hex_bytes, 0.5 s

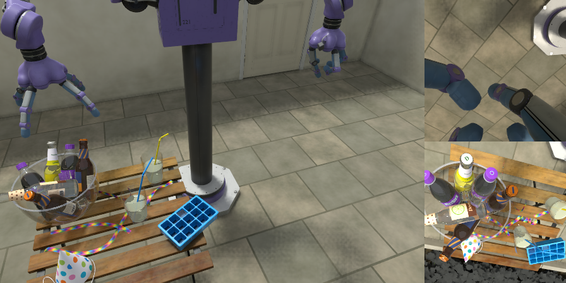R -497 491 764, 0 100 0, 97 0 -22, 195, tips 0 -136 160, 137 0 162, 0 137 162, -137 0 162. L 423 491 1037, 0 100 0, -97 0 -24, 15, tips 0 0 178, 34 0 132, 0 -35 133, -34 0 132. Camera 867, 0 63 78, 100 0 0

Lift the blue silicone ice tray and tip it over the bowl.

64C97C8905D87A49DC00080086885176C80085D80076C85D89480085D7D186581C6337CF652EC9800800800800800800800800800800800800
